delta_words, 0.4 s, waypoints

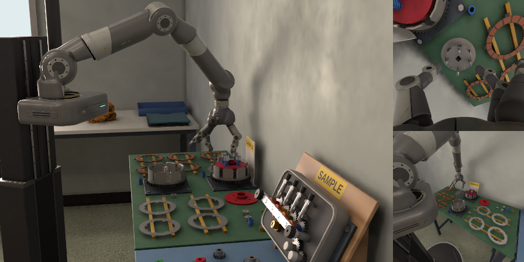R 103 497 1901, 0 100 0, -89 0 45, 80, tips 0 -53 176, 30 125 157, 0 50 178, -30 125 157. Base. Camera 594, 0 22 98, 100 1 0

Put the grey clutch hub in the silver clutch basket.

R down 41i500501500m500501500r500501500
